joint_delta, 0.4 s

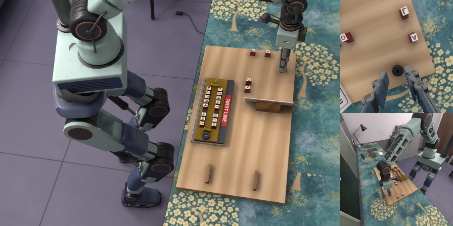R joints -1 50 -4 81 5 49 16, 615 -20 68, 0 0 -100, 37 93 1, 35. Torso joints 324. Camera 319 -952 1270, -6 54 -84, 99 -5 -11

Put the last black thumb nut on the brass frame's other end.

R498521501497502482502500
